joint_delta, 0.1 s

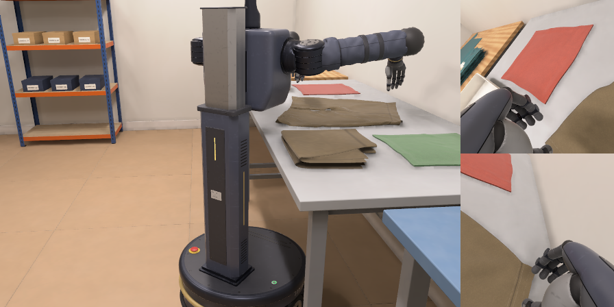R joints 105 55 -109 82 87 -49 21, 657 -344 899, -1 0 -100, 99 15 -1, 38, tips 15 21 124, 21 73 126, 4 73 125, -12 73 122, -27 76 109. L joints 88 25 -84 90 53 -85 74, 633 81 901, 0 0 -100, -99 -17 0, 37, tips 15 -21 124, 21 -73 125, 4 -73 125, -12 -74 122, -28 -76 109. Torso joints 576. Base. Camera -1230 -811 1230, 77 54 -33, 57 -82 -1

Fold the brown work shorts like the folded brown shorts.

R456467507448506538468501t500500500i500500500m500500500r500500500l500500500 L473495489492471509526501t500500500i500500500m500500500r500500500l500500500 B500500500
